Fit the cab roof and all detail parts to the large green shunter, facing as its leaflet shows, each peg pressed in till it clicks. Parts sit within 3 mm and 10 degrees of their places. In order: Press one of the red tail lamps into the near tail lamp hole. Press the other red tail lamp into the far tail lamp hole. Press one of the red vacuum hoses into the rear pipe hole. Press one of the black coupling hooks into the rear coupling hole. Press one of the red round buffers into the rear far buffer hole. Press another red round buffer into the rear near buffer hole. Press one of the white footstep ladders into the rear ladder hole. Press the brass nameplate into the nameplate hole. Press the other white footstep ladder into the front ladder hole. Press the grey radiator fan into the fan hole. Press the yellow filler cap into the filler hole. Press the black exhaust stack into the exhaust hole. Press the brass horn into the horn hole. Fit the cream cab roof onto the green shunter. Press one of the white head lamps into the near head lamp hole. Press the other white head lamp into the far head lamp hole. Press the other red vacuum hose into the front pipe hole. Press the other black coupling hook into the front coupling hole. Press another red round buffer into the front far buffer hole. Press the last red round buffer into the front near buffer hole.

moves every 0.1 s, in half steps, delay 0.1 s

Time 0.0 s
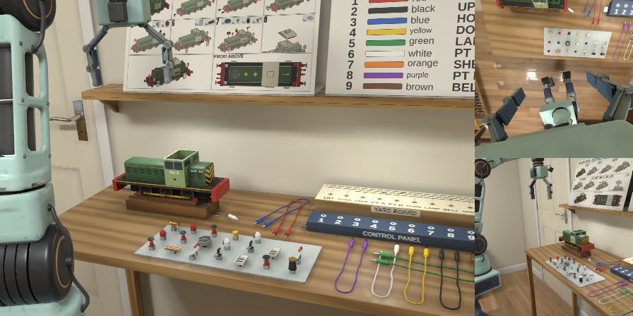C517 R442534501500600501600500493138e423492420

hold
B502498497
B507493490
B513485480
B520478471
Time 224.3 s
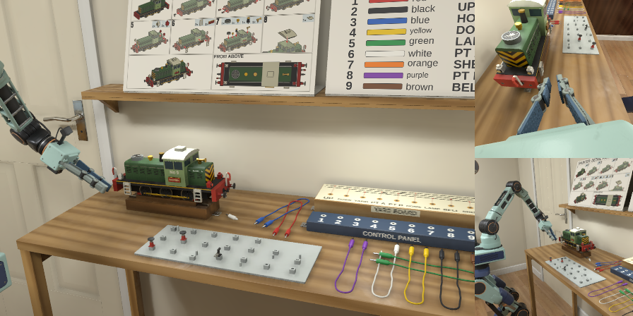C517 R397618572576561478490478403017e343511528

R566500436488480531500
R569500436488480531500
R571500436489480529500
R570502440488478528500
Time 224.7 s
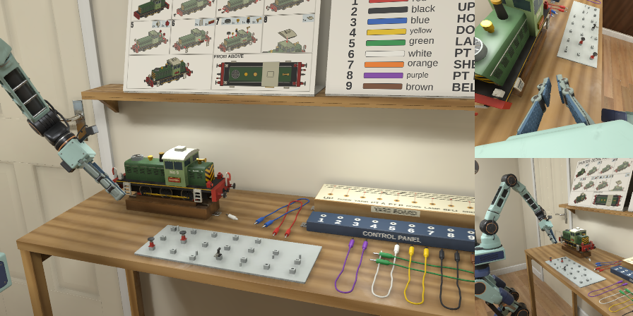C517 R412618558564575483511470405017e352501512

R573502440488478528500
R573500440489478529500
R574500439489478529500
R573500440488478528500
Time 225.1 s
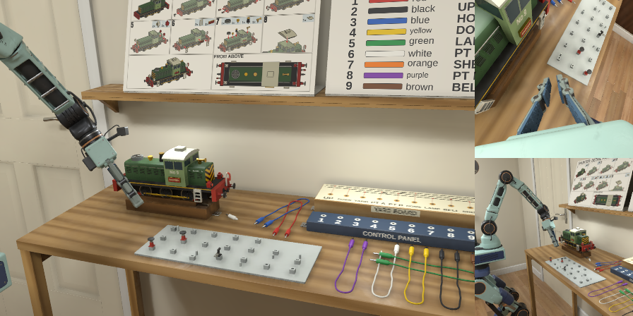C517 R426618546551585486531467411017e358498503

R574502442488478528500
R573502440489478529500
R573502440489476529500e565512470
R571502441488476528500
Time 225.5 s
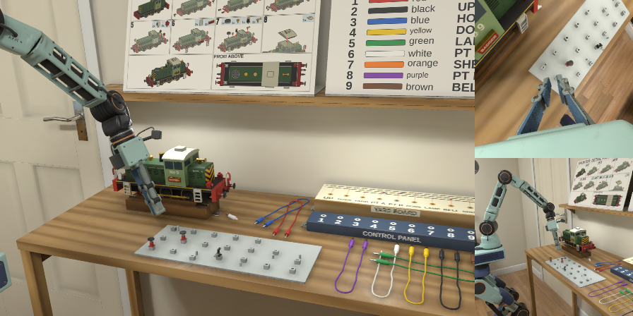C517 R442618533534593485552468420017e368498496

R571502441488476528500
R570502443489476529500
R570504440491478528500
R570506440488476528500
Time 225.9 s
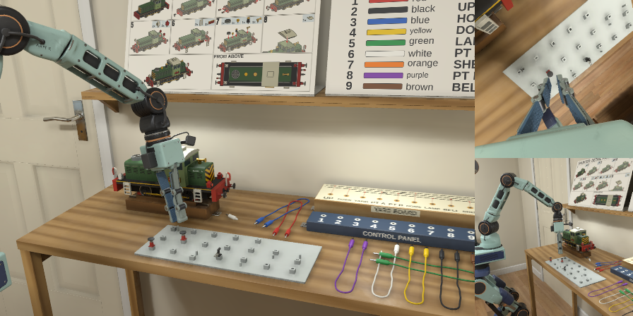C517 R457618521516597482571476434017e384504491

R568506441488476528500
R567508446489478527500
R564512448489478527500
R554514455489478524500
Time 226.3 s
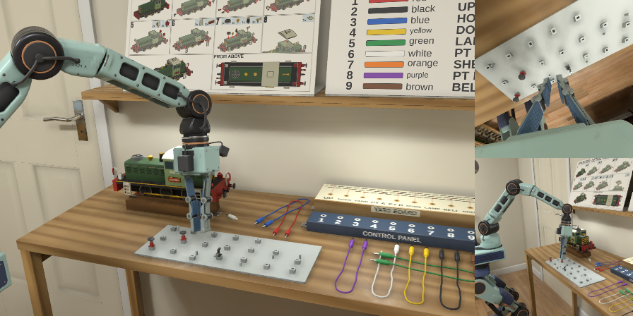C517 R472620508498597475585488449017e400515489

R541516465491482520500
R528514474492486515500
R518514484494490511500
R509510492497494506500
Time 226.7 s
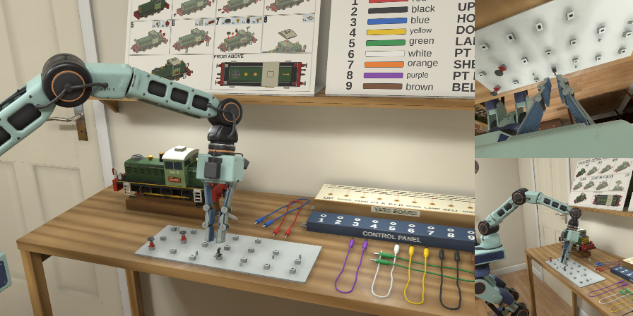C517 R480623501487594469592499460017e412530489

hold
hold
hold
R501514501499500499500
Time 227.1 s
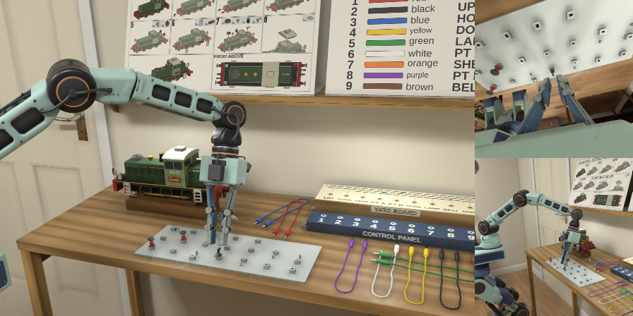C517 R481624501487594467592500462017e414532490

R501528501
R501530501
R500520500
hold
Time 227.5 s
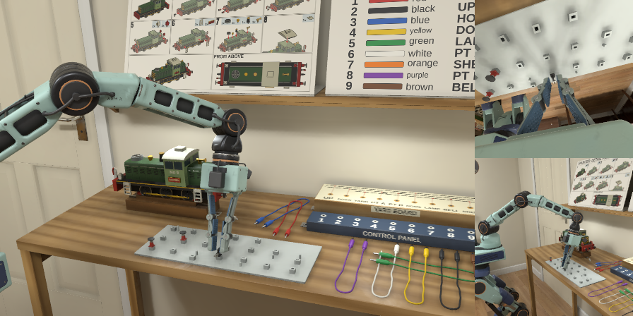C517 R481629501487593467592499462017e415534490

R500502500
hold
R501500501500500500483
hold
hold
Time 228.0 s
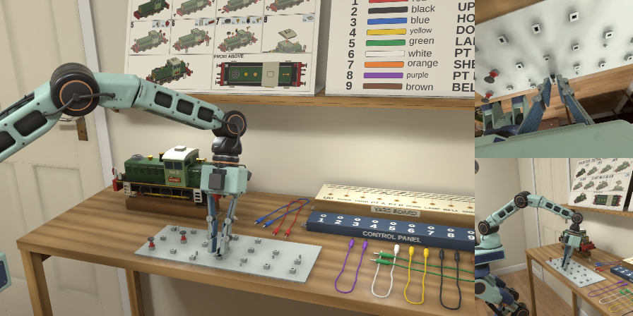C517 R481629501487593467592499462015e415535490

hold
hold
hold
hold
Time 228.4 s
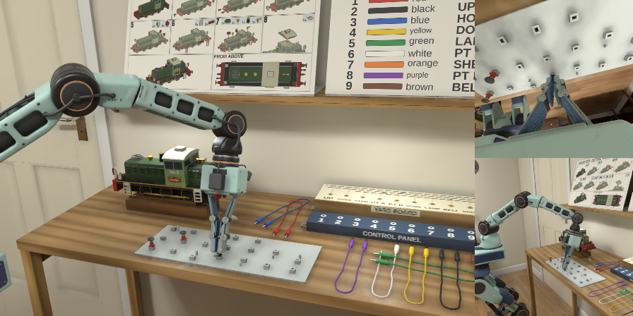C517 R481630501487593467592499462003e415535490

hold
R500496500
R500490500
R500480500
R500476500
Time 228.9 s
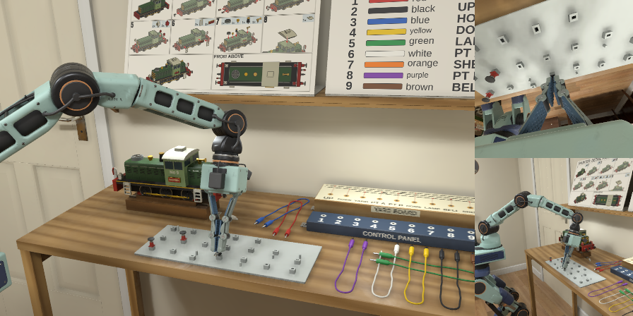C517 R481629501487593467592499462003e415534490

R500484500
R500494500
hold
hold
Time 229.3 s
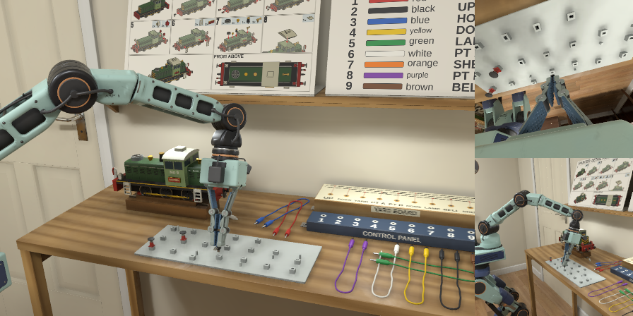C517 R481625501487593467592499462003e414533490

R487492509502506493500
R474482522505512485500
R458476537509518478500e449430490
R445480546509522475500e438424492
